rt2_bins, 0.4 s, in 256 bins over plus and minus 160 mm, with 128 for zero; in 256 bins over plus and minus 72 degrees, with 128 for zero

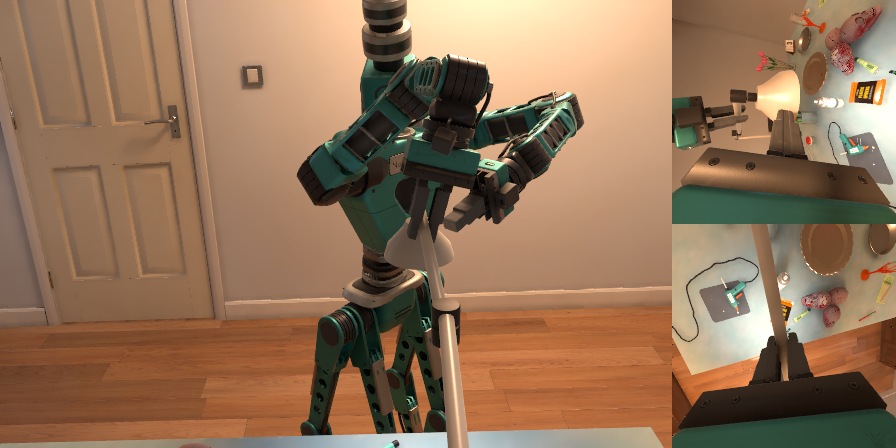R 489 -439 1280, -7 -30 -95, -70 -67 26, 15. L 424 -280 1228, -6 -95 -31, 2 31 -95, 0. Camera 1041 -1103 1633, -69 63 -37, 69 72 -5

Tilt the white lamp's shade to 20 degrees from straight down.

0 128 128 128 128 128 128 254 127 103 114 128 128 128 254
